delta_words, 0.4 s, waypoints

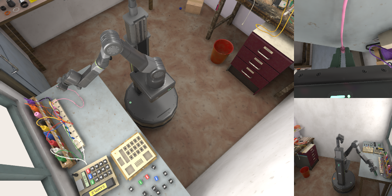R -637 1120 601, -72 69 7, -14 -4 -99, 10. Base. Camera 1155, -2 91 41, 100 2 0

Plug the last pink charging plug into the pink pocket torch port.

R right 19 up 68 near 36 tipnear 28 cw 24 tipleft 1 close 10
